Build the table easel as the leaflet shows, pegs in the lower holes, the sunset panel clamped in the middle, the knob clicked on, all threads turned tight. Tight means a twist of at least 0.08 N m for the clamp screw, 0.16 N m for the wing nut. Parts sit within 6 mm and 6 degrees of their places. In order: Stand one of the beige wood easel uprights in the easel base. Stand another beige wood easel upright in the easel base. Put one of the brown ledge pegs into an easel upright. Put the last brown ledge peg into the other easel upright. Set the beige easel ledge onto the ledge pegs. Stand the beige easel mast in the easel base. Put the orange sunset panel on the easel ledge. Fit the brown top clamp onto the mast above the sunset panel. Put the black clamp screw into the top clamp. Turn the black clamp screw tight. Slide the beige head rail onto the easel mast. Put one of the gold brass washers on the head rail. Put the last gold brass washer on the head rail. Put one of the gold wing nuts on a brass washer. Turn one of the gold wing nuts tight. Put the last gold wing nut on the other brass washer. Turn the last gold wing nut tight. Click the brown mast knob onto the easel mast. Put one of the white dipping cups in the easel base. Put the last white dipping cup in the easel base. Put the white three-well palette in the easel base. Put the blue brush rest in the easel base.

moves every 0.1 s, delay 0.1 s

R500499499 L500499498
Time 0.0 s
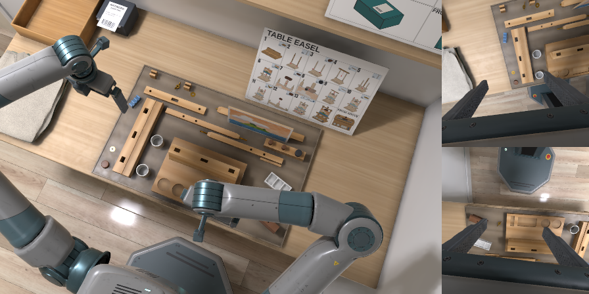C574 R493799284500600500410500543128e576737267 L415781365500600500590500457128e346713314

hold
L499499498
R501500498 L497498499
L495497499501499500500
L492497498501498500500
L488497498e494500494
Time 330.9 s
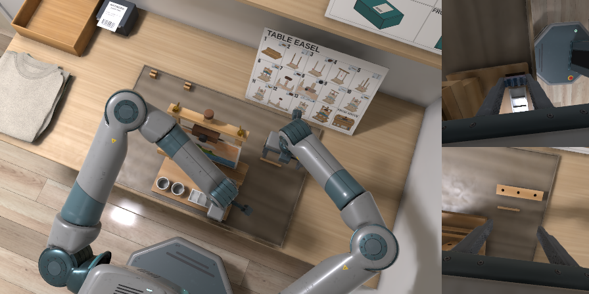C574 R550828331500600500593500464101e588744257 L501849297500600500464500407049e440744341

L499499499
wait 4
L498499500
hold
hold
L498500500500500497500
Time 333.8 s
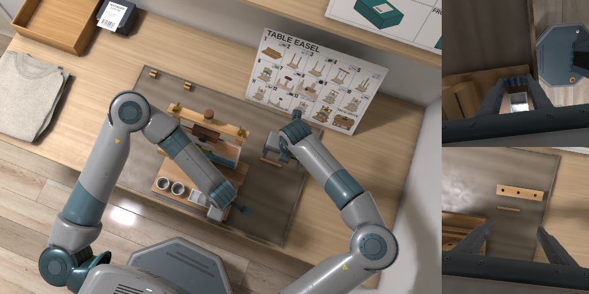C574 R549828331500600500593500464101e588744257 L501854297501600500464500407049e441747342

hold
L498500500500500500519
hold
hold
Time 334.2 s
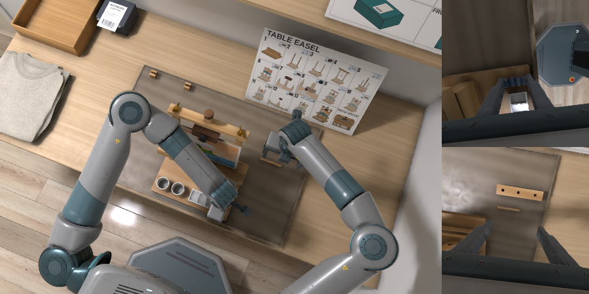C574 R550828331500600500593500464101e588744257 L501855297500600500464500407061e441747342

hold
hold
hold
R503499498 L499494499e500495498
R510499495 L498489499
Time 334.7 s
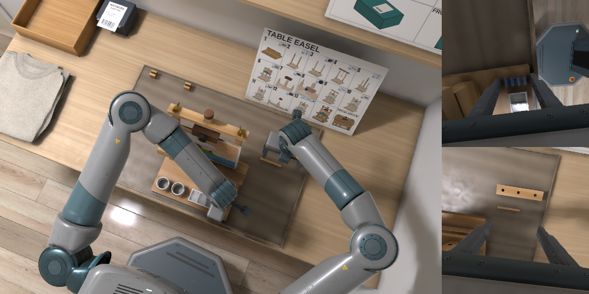C574 R550828331500600500593500464101e588744257 L501855297500600500463500407068e441747342

R521499491 L492479500500498500500
R531499486 L484470502500496500512
R537499484 L469462505500493499500
R538499483 L454457508500490499500
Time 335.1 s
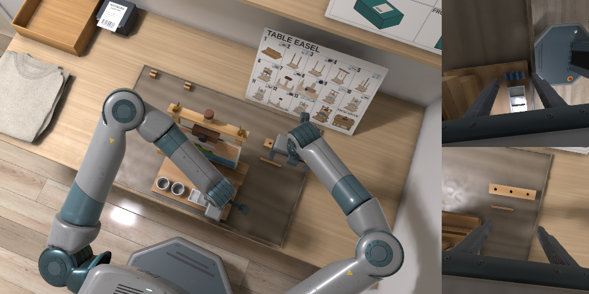C574 R557828329500600500593500464101e591745253 L498848297500600500466500406080e439743341

R531498486 L442455511500488499500e430468506
R523498490 L435454513499487499500e419469504
R513499494 L433454515499487498500e409473501
R506499497 L432453516499488496500e400479497
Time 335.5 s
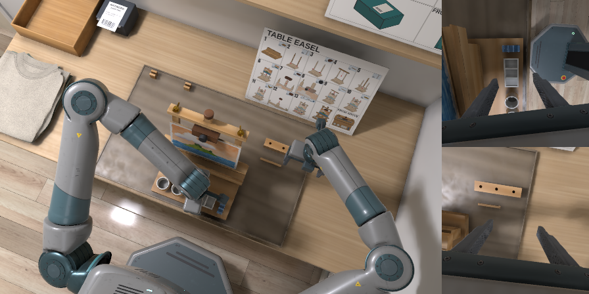C574 R567828325500600500593500464101e596747246 L481834301502600500478500402080e418732343

L433453519498489495500e391488493
L435453521498491493500e384497487
L439457525497493489500e377510479
R499499499 L444462528497494485500e374527474
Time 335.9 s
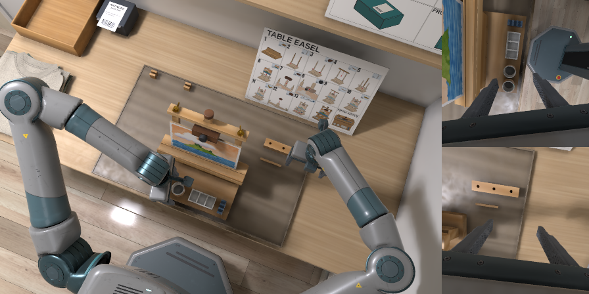C574 R568828324500600500593500464101e597747245 L460819307510600499490500401080e384726341

L453476531497495480500e377549473
L462490533496495476500e386569471
L469506533495494473500e396584467
L475524531492491471500e406594460
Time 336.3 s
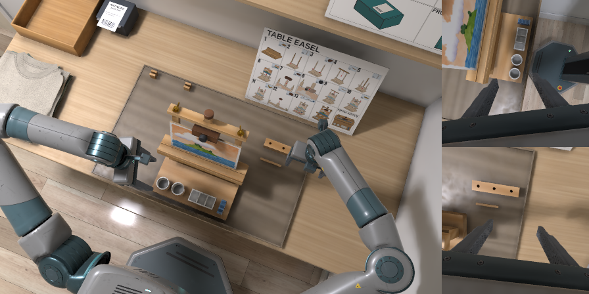C574 R568828324500600500593500464101e597747245 L446812317532595496495497400080e344739332

L478540527490488470500e417596451
L479552522488485473500e430587446
L480554516487484477500e447568446
L483545510489486484500
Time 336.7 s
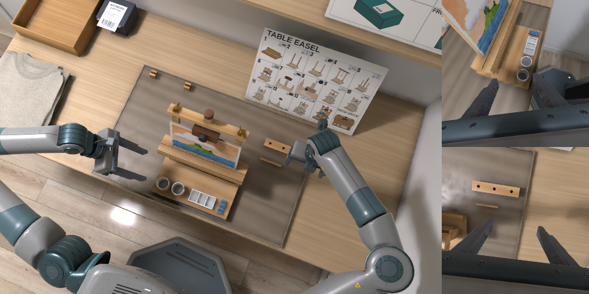C574 R567828324500600500593500464101e597747245 L438824326561579491505485401080e316768318

L487533506492490489500
L493518502495494495500
hold
hold
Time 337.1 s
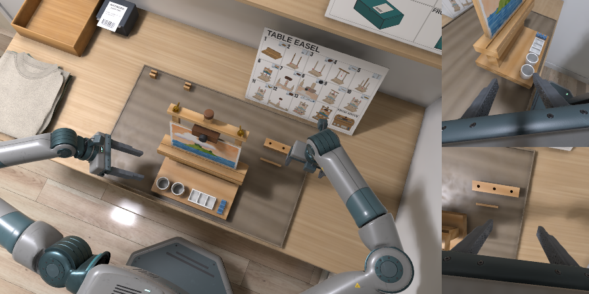C574 R568828324500600500593500464101e596747245 L434835328571570492513475404080e306781306

L500500499500499500500
hold
hold
hold
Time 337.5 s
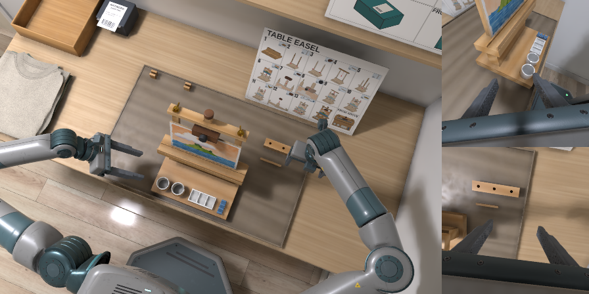C574 R568828324500600500593500464101e596747245 L434835328571570492514474404080e306782305

hold
hold
L502499498
hold
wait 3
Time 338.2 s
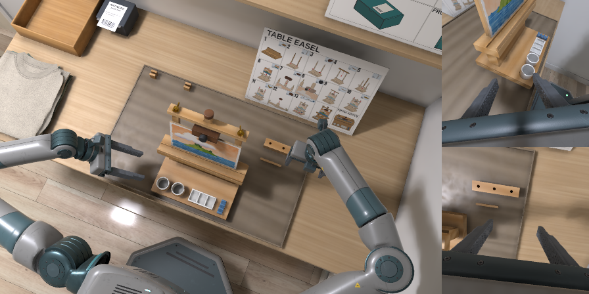C574 R568828324500600500593500464101e596747245 L435835328571570492514474404080e306781306

hold
hold
hold
hold
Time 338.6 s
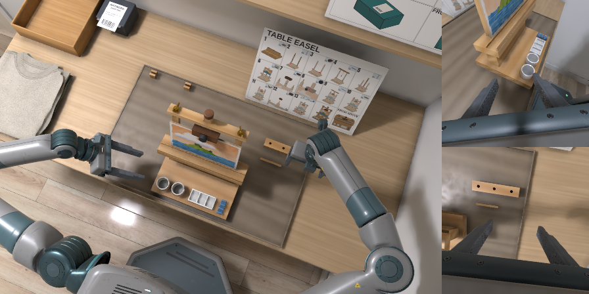C574 R568828324500600500593500464101e596747245 L435835328571570492514474404080e306781306

hold
hold
hold
hold
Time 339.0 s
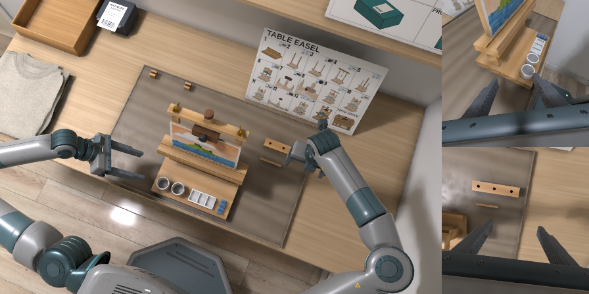C574 R568828324500600500593500464101e596747245 L435835328571570492514474404080e306781306

done
